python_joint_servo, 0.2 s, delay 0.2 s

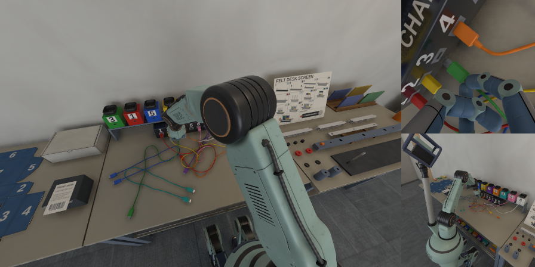R joints -22 32 90 -22 29 -148, 575 203 51, 35 1 -94, -93 -11 -35, 12, tips 0 28 102, 6 2 144, -7 1 144. Torso joints 146. Base. Camera 60 192 644, 64 -16 -75, -24 -97 0
arm.servo_j([-0.377, 0.556, 1.574, -0.385, 0.513, -2.586])
arm.gripper.move(0.012)
arm.move_thumb(0.000, 0.028, 0.102)
arm.move_index(0.006, 0.002, 0.144)
arm.move_middle(-0.007, 0.001, 0.144)
torso.move(0.146)
base.move(0.000, 0.000, 0.000)

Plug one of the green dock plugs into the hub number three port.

arm.servo_j([-0.377, 0.560, 1.564, -0.379, 0.520, -2.598])
arm.gripper.move(0.008)
arm.move_index(-0.005, 0.000, 0.137)
arm.move_middle(0.003, 0.001, 0.140)
